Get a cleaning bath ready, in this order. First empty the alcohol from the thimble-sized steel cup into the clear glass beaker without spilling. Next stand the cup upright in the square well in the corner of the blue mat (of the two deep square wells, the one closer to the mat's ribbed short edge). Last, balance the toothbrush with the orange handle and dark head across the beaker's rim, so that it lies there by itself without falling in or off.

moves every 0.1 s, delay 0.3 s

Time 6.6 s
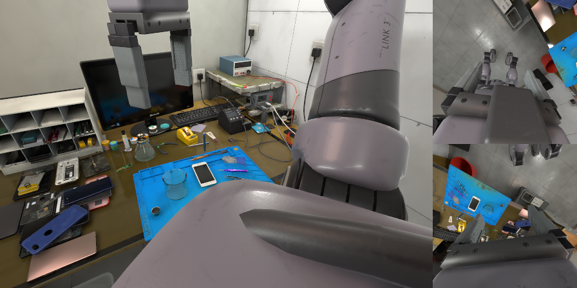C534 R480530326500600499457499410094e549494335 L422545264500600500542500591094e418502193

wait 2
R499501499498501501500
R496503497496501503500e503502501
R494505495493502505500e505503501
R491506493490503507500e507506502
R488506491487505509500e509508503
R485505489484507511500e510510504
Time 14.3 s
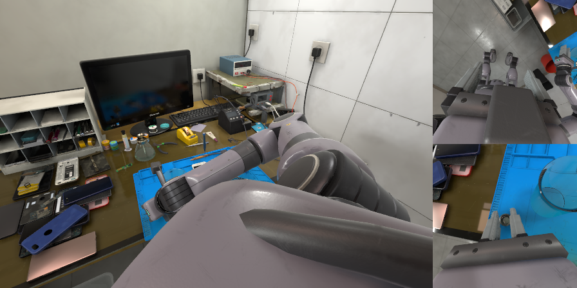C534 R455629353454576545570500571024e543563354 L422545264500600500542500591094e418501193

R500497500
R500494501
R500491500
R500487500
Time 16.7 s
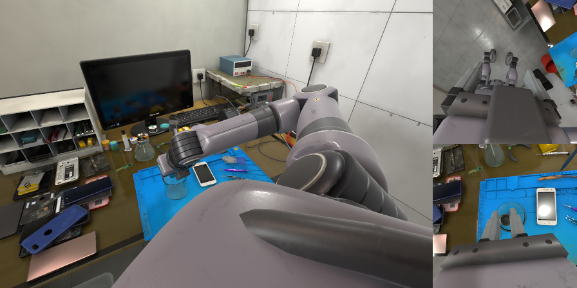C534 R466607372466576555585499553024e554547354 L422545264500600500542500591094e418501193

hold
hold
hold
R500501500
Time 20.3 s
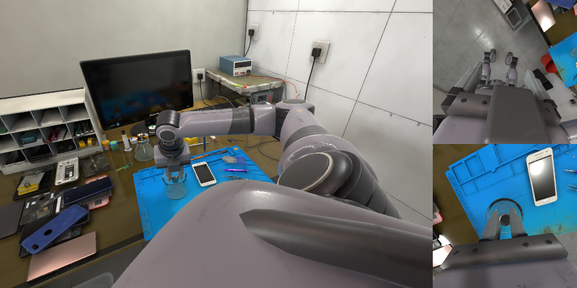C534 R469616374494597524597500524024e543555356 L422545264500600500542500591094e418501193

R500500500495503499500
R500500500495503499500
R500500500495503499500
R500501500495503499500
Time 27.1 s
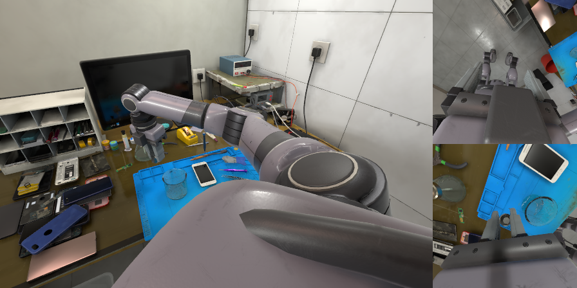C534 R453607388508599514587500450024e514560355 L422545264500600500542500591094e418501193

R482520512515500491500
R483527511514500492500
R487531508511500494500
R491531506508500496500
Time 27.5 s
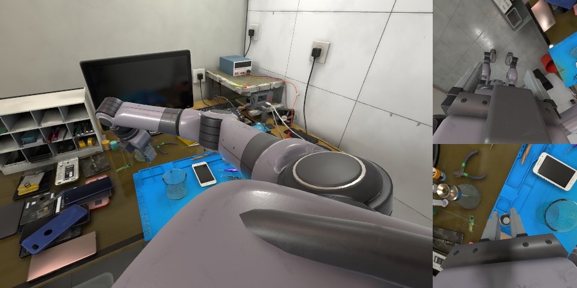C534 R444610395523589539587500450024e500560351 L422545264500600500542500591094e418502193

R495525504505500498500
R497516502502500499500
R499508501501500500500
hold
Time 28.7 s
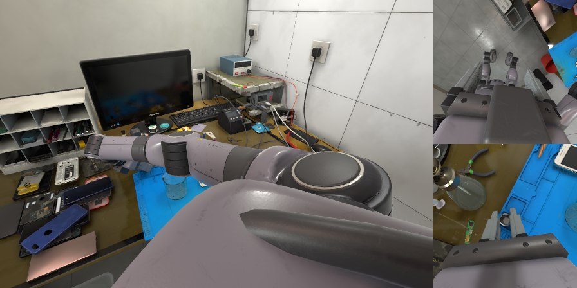C534 R437626399532577556587500450024e483566338 L422545264500600500542500591094e418501193

hold
hold
hold
hold
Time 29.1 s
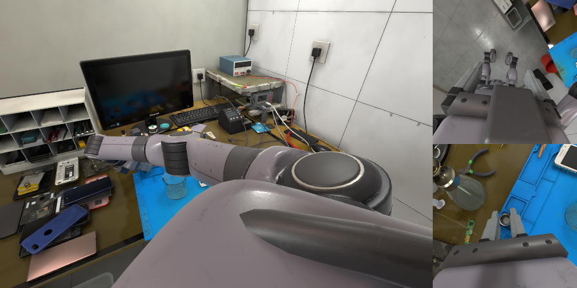C534 R437626399532577556587500450024e483566338 L422545264500600500542500591094e418501193

R500502499
R501504499
R502506499
R502506499
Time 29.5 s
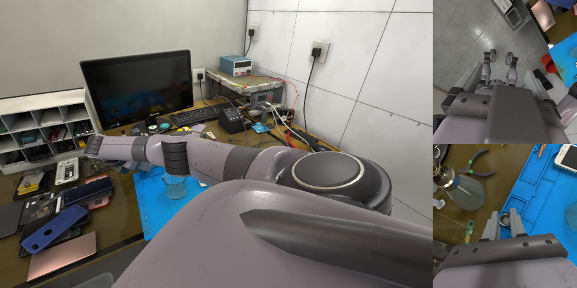C534 R437626399532577556587500450024e483566338 L422545264500600500542500591094e418501193

R501505499
R500500500
hold
hold
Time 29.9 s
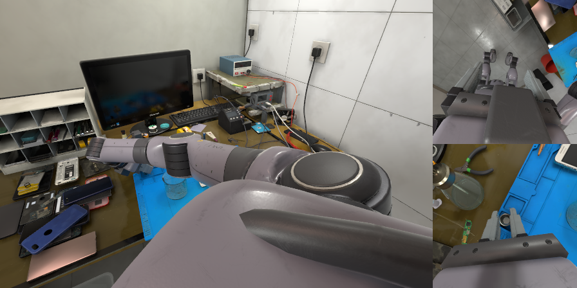C534 R438628399532577556587500450024e484567338 L422545264500600500542500591094e418501193

hold
hold
hold
hold
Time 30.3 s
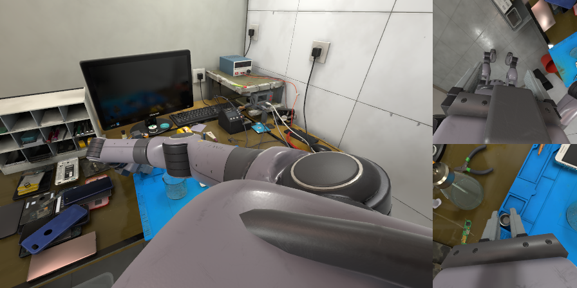C534 R438628399532577556587500450024e484567338 L422545264500600500542500591094e418502193

hold
hold
hold
hold
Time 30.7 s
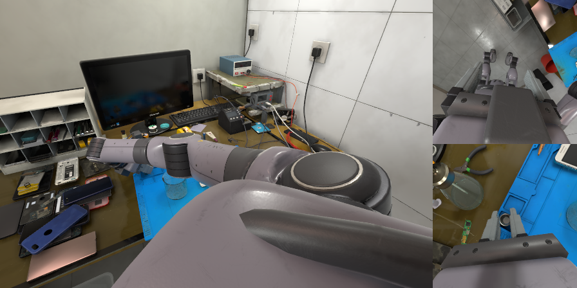C534 R438628399532577556587500450024e484567338 L422545264500600500542500591094e418501193

hold
R500500500500500500518
hold
hold
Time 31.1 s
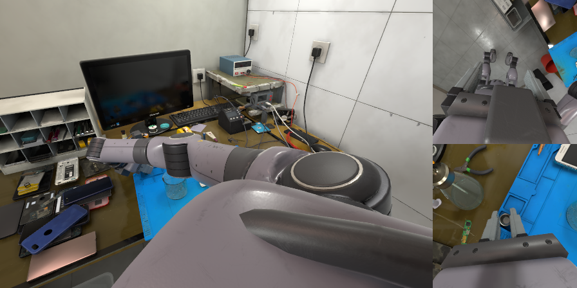C534 R438628399532577556587500450024e484567338 L422545264500600500542500591094e418501193

hold
hold
hold
hold
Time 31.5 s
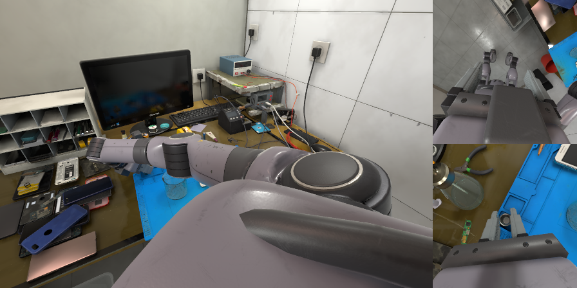C534 R438628399532577556587500450039e484567338 L422545264500600500542500591094e418501193

hold
hold
hold
R500495499499500500500
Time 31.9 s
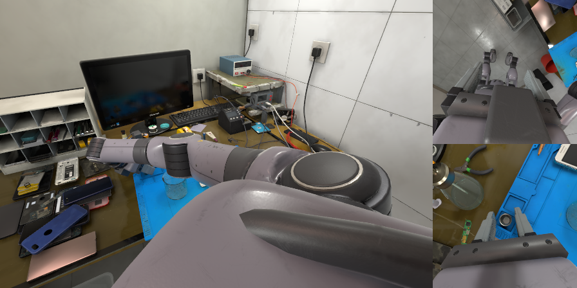C534 R438628399532577556587500450042e484567338 L422545264500600500542500591094e418501193

R500489498498501501500
R499480497497502502500
R499472496496503502500
R503469498495504503500
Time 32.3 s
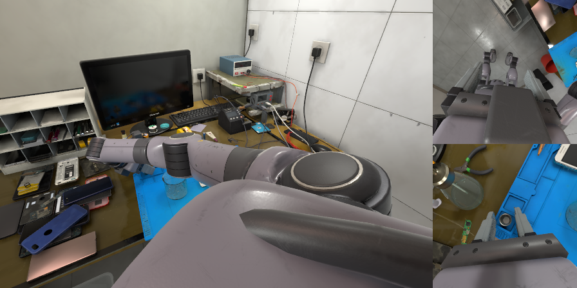C534 R438628399532577556587500450042e484567339 L422545264500600500542500591094e418501193

R509472499493506505500
R520479503492509508500
R529485505490511510478
R536494508490511511500
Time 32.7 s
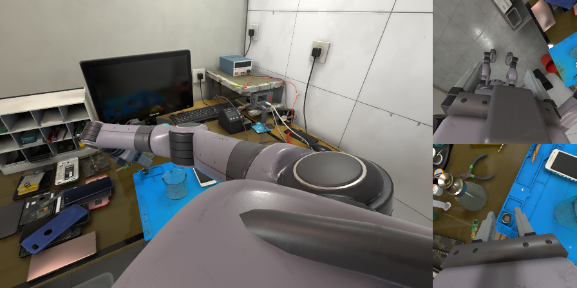C534 R438617397531581550584500446042e487562343 L422545264500600500542500591094e418501193

R538499509491511511500
R540501510491512512500
R540502510492512513500
R540503510493512513500
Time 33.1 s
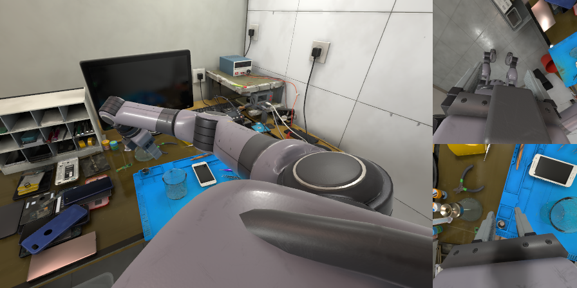C534 R449610399525591534576504435042e501560351 L422545264500600500542500591094e418502193

R539503511493511513500
R537506514494510513500
R534510518495510512500
R525515523497508509500
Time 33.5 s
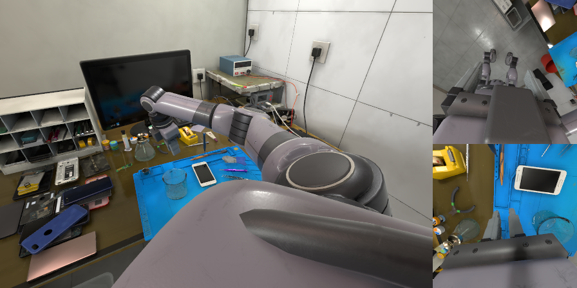C534 R466611403512597520561508421020e522560356 L422545264500600500542500591094e418502193

R515519526499506506500
R507524523499504504500
R502526516500502502500e487507499
R499521509
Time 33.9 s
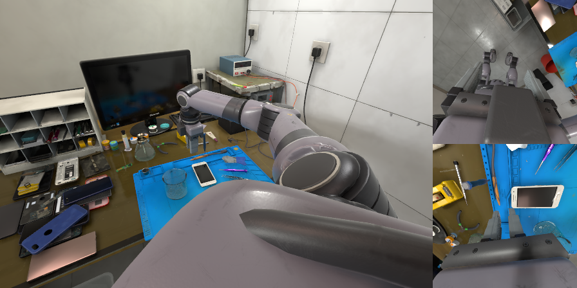C534 R480614409499599513549512414020e536558356 L422545264500600500542500591094e418502193

R498514504
R499508502
hold
hold
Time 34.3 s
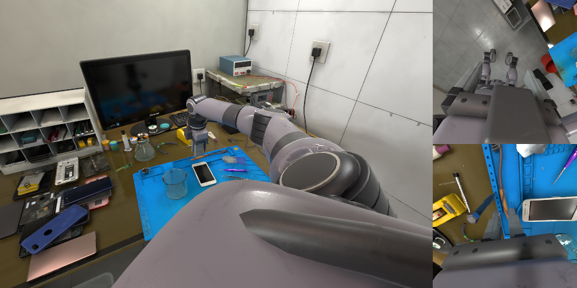C534 R482625418494599512544514411020e531561356 L422545264500600500542500591094e418501193

hold
hold
hold
hold
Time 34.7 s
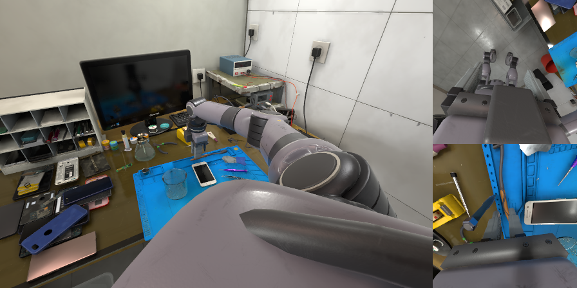C534 R482627418494599513544514411020e530562356 L422545264500600500542500591094e418502193

hold
hold
hold
hold
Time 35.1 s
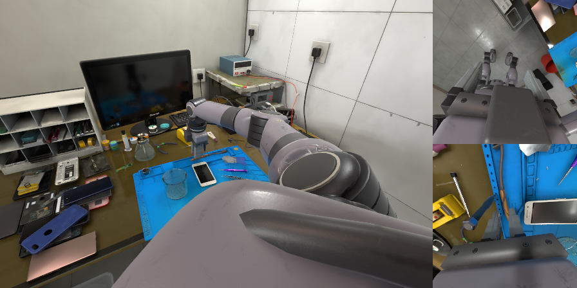C534 R482627418494599513544514411020e530562356 L422545264500600500542500591094e418502193

hold
hold
hold
R500501499
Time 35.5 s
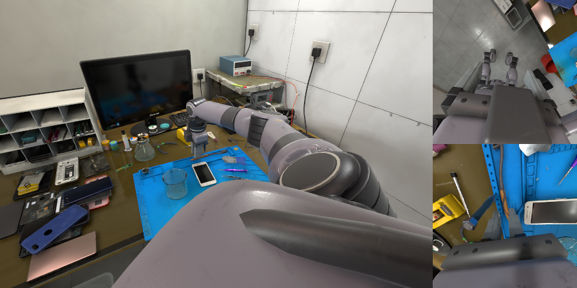C534 R482627418494599513544514411020e530562356 L422545264500600500542500591094e418502193

R499504498
R499505498
R499506498
R499505498
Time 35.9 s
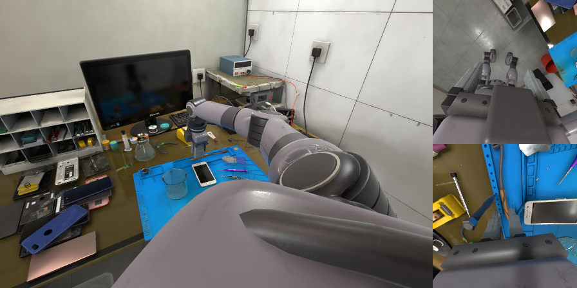C534 R482627418494599513544514411020e530562356 L422545264500600500542500591094e418502193

R499505499
R500505500
R500506500
R500506500
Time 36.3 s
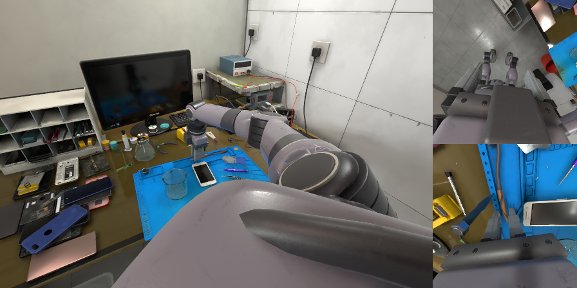C534 R482629417494599513544514411020e530563356 L422545264500600500542500591094e418502193

R500505500
R500505500
R500500500
hold
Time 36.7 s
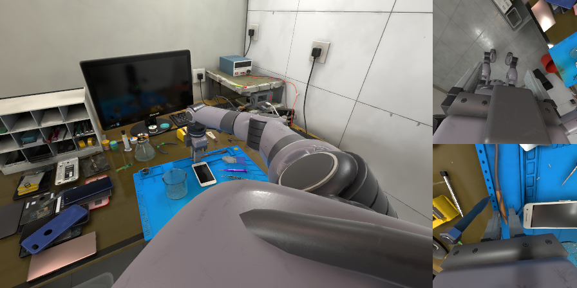C534 R482632417494599513544514411020e530564355 L422545264500600500542500591094e418502193

hold
hold
hold
hold
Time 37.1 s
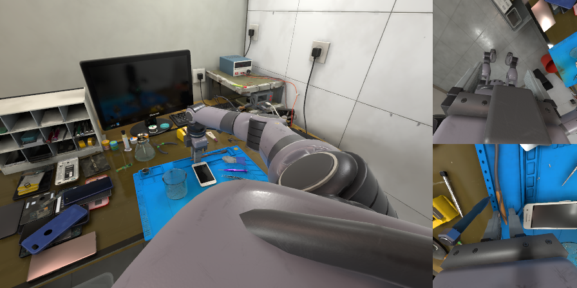C534 R482632417494599513544514411020e530564355 L422545264500600500542500591094e418502193

hold
hold
R500500500500500500486
hold
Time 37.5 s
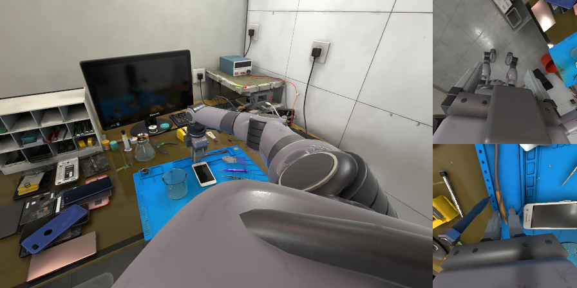C534 R482632417494599513544514411020e530564355 L422545264500600500542500591094e418502193

hold
hold
hold
hold
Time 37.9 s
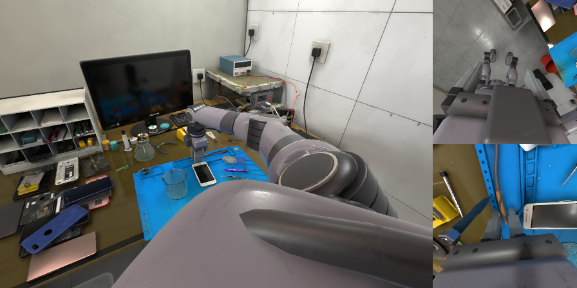C534 R482632417494599513544514411020e530564355 L422545264500600500542500591094e418502193

R500500500500500501497
hold
hold
R500501500
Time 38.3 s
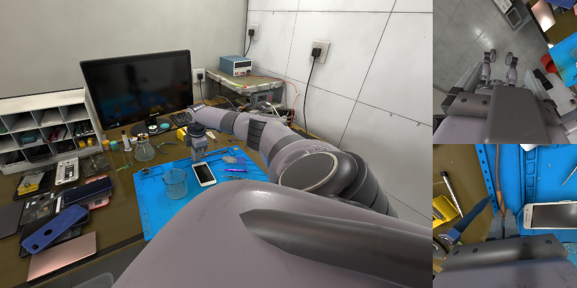C534 R482632417494599513544514411009e530564355 L422545264500600500542500591094e418502193

hold
hold
hold
R501497498
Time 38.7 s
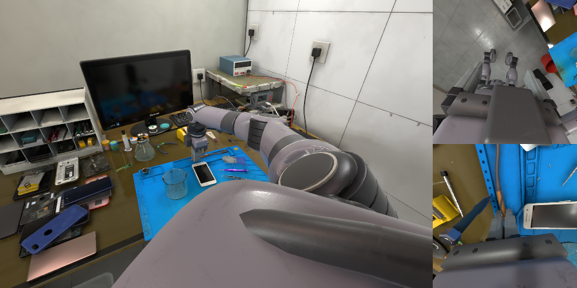C534 R482632417494599513544514411009e530564355 L422545264500600500542500591094e418502193

R503492494
R504485490
R505479486
R505475481499500499500
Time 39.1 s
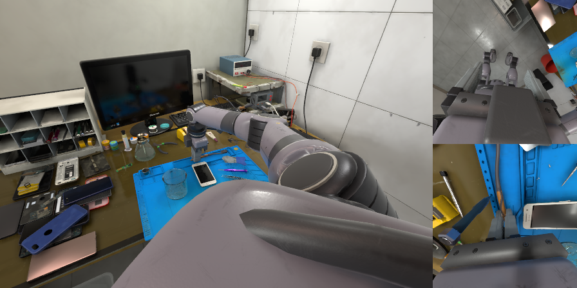C534 R482631417494599513544514411009e531564355 L422545264500600500542500591094e418502193

R503472478498500499500
R500469474498500499500
R496468469497500499500
R488471463497500499500
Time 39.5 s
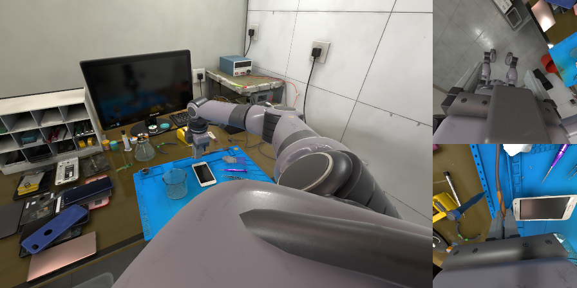C534 R484625412494599513544514411009e540559356 L422545264500600500542500591094e418502193

R480477460496500498500
R473485460496500498500
R468491460496500498500
R466495462496500498500
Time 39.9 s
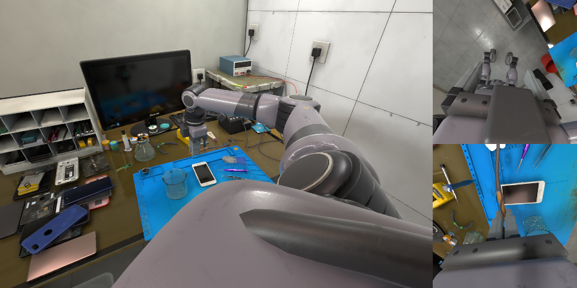C534 R481610398495599510544511411009e546553356 L422545264500600500542500591094e418502193

R465497463496500499500
R469499467497500499500
R474501472497500499500
R482507481
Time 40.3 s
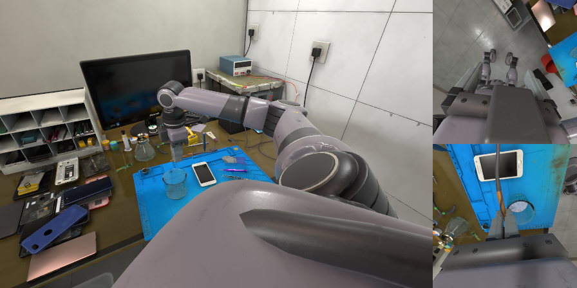C534 R468605381498600504544504410008e537557356 L422545264500600500542500591094e418502193

R489512489
R495513495499500500500e498503499
R498511498e499500500
R500506500
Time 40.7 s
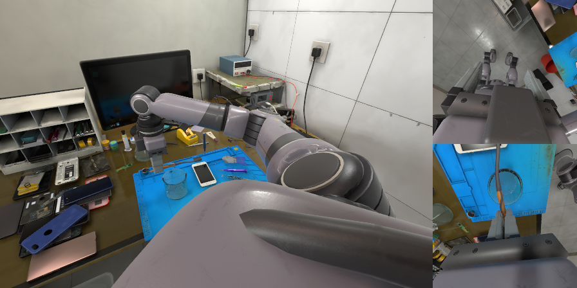C534 R457606369500600500544501410008e527562356 L422545264500600500542500591094e418501193

hold
hold
R500500500
hold
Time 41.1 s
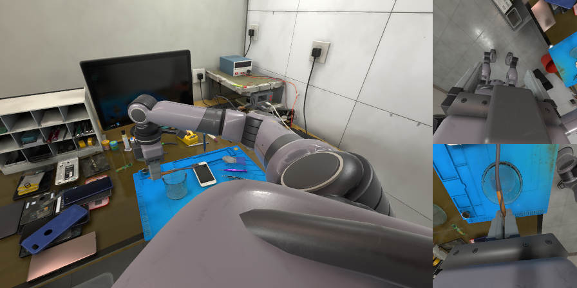C534 R456611368500600500544500410008e526563356 L422545264500600500542500591094e418502193

hold
hold
hold
hold
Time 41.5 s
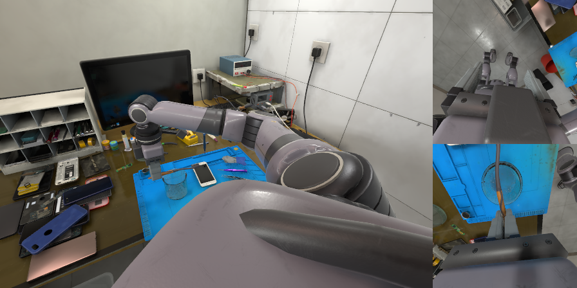C534 R456611368500600500544500410008e527563356 L422545264500600500542500591094e418502193

hold
hold
hold
hold
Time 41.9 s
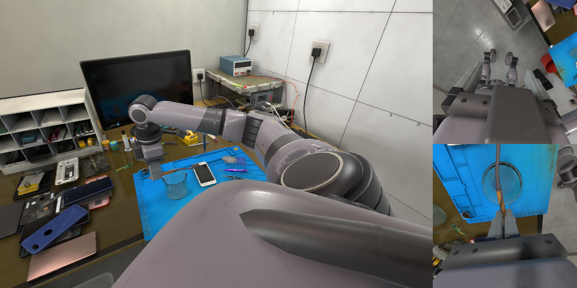C534 R456611368500600500544500410008e527563356 L422545264500600500542500591094e418502193

hold
hold
hold
hold
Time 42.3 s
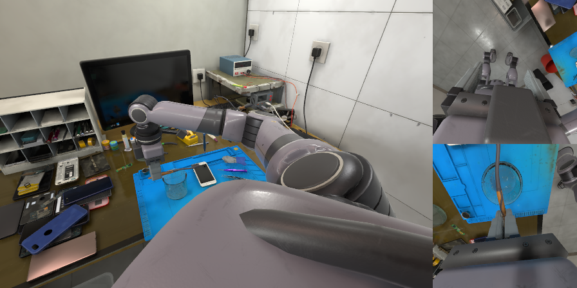C534 R456611368500600500544500410008e527563356 L422545264500600500542500591094e418502193

R500502499
R499504498
R499505498
R499505498
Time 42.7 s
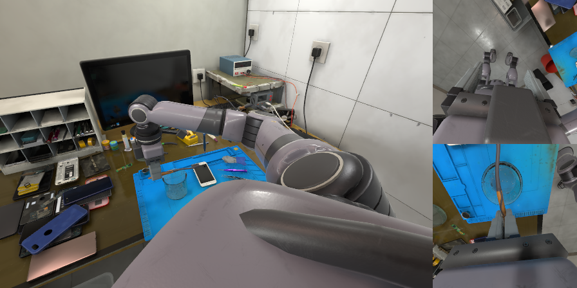C534 R456611368500600500544500410008e527563356 L422545264500600500542500591094e418502193

R500506499
R500506500
R500505500
R500500500
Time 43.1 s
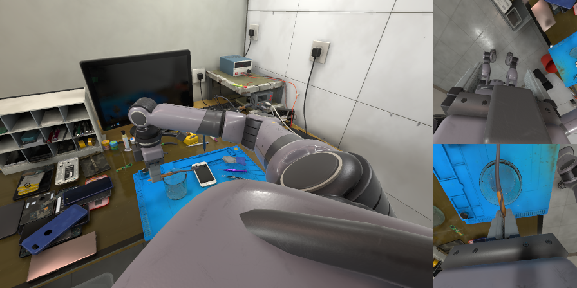C534 R456613367500600500544500410008e526564355 L422545264500600500542500591094e418502193

hold
hold
hold
hold
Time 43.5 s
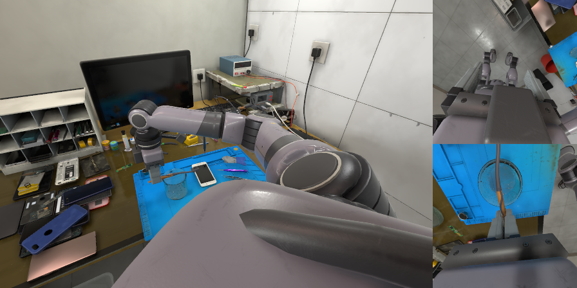C534 R455614367500600500544500410008e526564355 L422545264500600500542500591094e418502193

hold
hold
hold
R500500500500500500522
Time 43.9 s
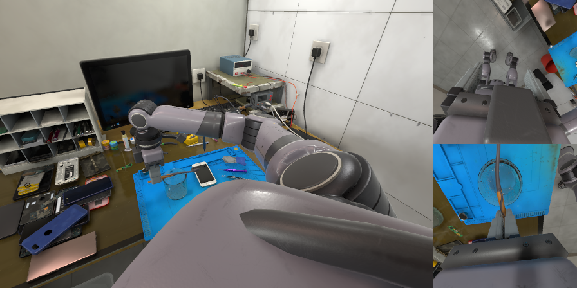C534 R455614367500600500544500410008e526564355 L422545264500600500542500591094e418502193

hold
hold
hold
hold
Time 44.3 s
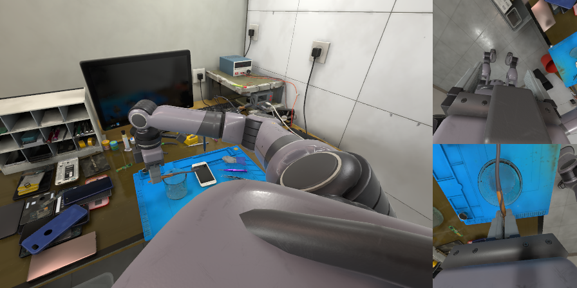C534 R456614367500600500544500410008e526564355 L422545264500600500542500591094e418502193

hold
hold
R500496500
R501491500
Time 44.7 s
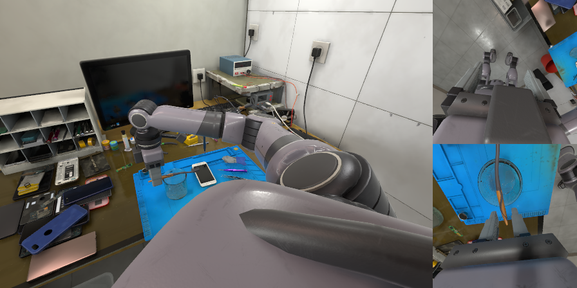C534 R456614367500600500544500410030e526564355 L422545264500600500542500591094e418502193

R501481499
R502472498
R508465492
R515464484
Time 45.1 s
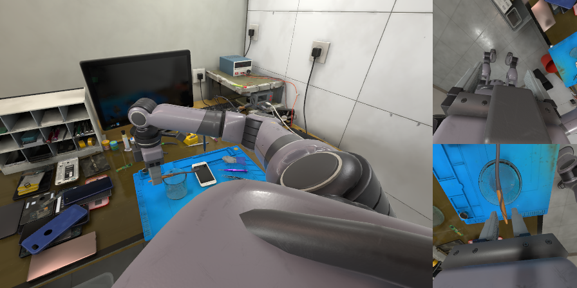C534 R456612367500600500544500410030e527563355 L422545264500600500542500591094e418502193

R519467479
R519473478500500499500
R516481483
R510489489
